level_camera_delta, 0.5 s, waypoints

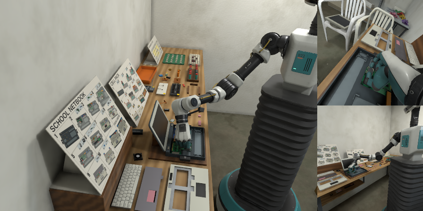R 181 792 947, 25 97 -4, -13 0 -99, 7, tips 18 31 107, 18 61 108, 7 45 62, -10 43 56, -22 42 51. Base. Camera 810, 2 50 87, 100 -3 0

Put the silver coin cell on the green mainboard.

R500500500500500500505t500496500i499503500m500500500r500500500l500500500 B500500500
